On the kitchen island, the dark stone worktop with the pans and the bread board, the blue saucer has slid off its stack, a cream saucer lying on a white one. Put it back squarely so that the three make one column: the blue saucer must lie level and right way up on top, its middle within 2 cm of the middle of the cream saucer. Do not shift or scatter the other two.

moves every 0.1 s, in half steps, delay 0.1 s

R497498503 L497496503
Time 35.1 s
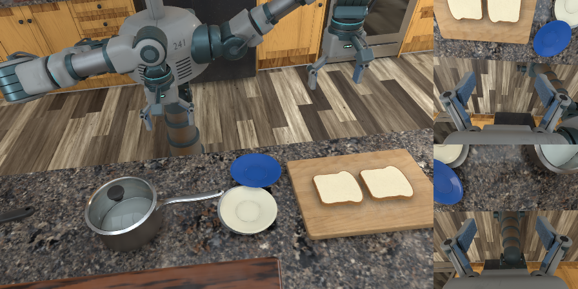C544 R458624400500600499400500490096e379584401 L561607406500600501401500490096e572565485

B497502500
B488508500
B477516500
R505494511 B466523500
L510498514 B458528500
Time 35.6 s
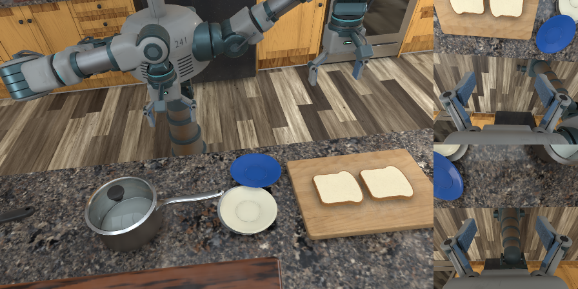C544 R460625407501600500400501490096e382584406 L563607413500600501401500490096e575565490

B452532500
B449533500
B450533501
B453530501
B459526500
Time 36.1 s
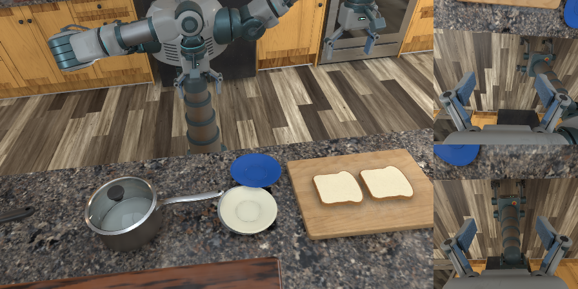C544 R478624436500600499400500490096e397584433 L580607443499600501401499490096e589565518

B467520500
B478514500
B489507500
hold
hold
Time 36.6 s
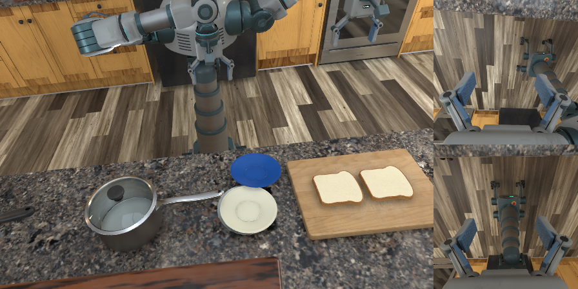C544 R485624450500600499400500490096e404584450 L587607457499600501401499490096e597564533

hold
hold
hold
hold
hold
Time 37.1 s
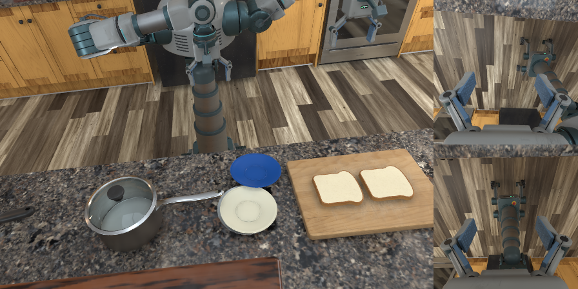C544 R483624449500600500400500490096e404584450 L586607456500600501401500490096e597565534

hold
hold
R496504491498502490489
R495514479497504480478 L497496503
R491522465497506474500
